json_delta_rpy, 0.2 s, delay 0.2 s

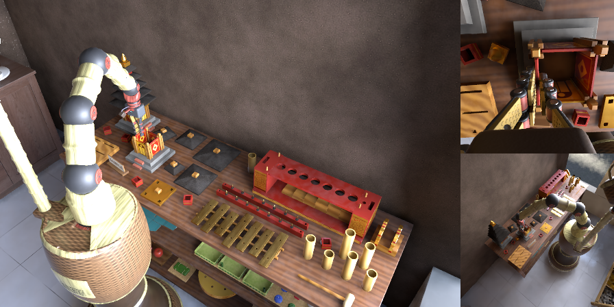R 630 191 146, 0 0 -100, -21 -98 1, 4. Base. Camera -657 -854 1422, 68 29 -67, 37 -93 -2

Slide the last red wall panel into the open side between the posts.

{"arm": {"position": {"x": -0.5, "y": 0.3, "z": -2.9}, "grip": 0.00}}
